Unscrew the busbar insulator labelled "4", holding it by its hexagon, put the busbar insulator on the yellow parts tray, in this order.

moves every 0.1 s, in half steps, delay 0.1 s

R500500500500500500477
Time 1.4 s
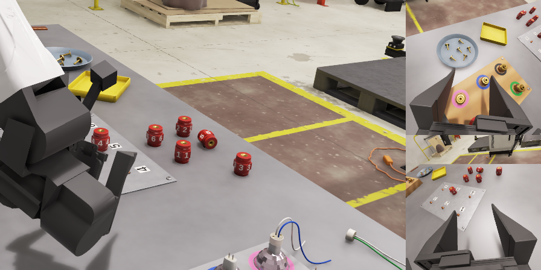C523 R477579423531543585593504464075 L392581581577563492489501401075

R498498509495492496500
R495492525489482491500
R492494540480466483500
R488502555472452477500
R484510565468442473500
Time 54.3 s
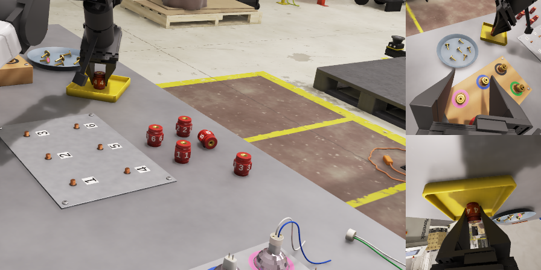C523 R452601557499579561400499499027 L392581581577563492489501401075

hold
hold
hold
R498500496
R497494485497502500500
R495482472
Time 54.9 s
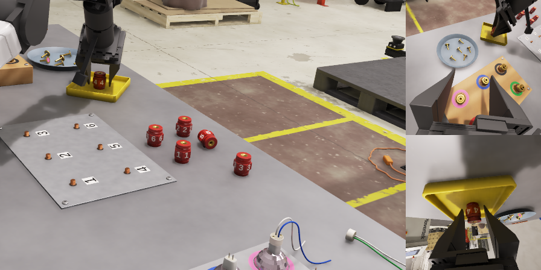C523 R452601556499580561400499500043 L392581581577563492489501401075

R496458465
R495438462
R497424463
R496426465
R490436465
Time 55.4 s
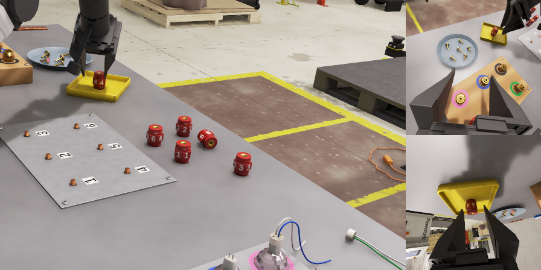C523 R451590547499580560400499500043 L392581581577563492489501401075

R487446468
R492458475
R494468482
hold
R497488495500500500500
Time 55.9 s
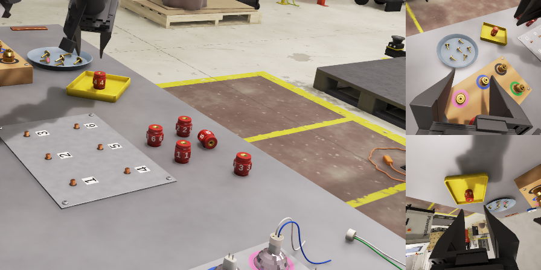C523 R449581542500580560400499500043 L392581581577563492489501401075

hold
hold
hold
R500490500
hold
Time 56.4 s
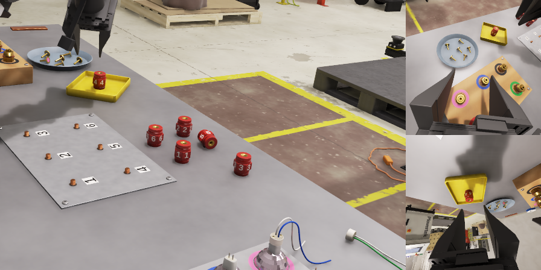C523 R449580541499581559400499500043 L392581581577563492489501401075

hold
hold
hold
hold
hold
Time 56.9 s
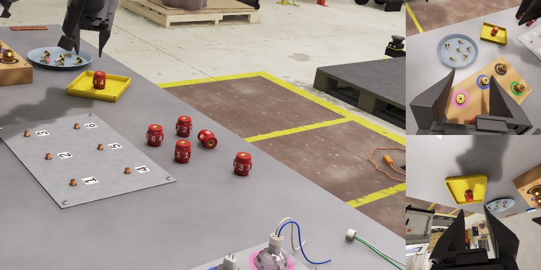C523 R448580541499581559400499500043 L392581581577563492489501401075

done
